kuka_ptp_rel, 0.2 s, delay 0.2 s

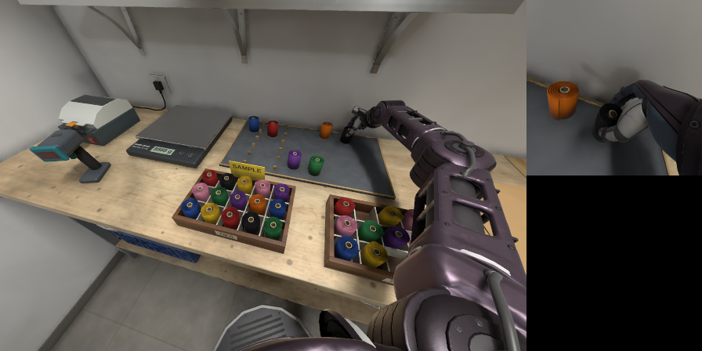R joints 86 58 -93 42 91 -36 31, 634 -531 60, 31 19 -93, 76 -64 12, 40, tips 13 11 104, 20 64 105, 6 64 105, -8 33 51, -17 33 47. Torso joints 639. Base. Camera 128 -25 460, 66 -18 -73, -27 -96 0

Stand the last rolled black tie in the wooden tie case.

PTP_REL {A1 3.63, A2 0.27, A3 0.74, A4 0.52, A5 -1.65, A6 -4.00, A7 0.16}
GRIP(25.0)
SET_little({little_x 0.0, little_y 0.0, little_z -1.1})
